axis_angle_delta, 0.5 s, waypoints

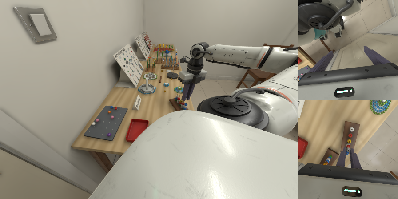R 162 -586 113, 0 1 -100, -66 -75 -1, 17. L 195 285 290, 0 0 -100, 0 100 0, 128. Base. Head -60 39. Camera 113 -74 487, 39 -67 -63, -87 -50 0

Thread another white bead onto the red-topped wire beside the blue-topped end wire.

right position: 0.0 0.0 -2.5; rotation: -0.89 -0.42 0.18 0.1; gripper: 1.4
left position: 0.0 0.0 0.0
base: 0.0 0.0 0.0
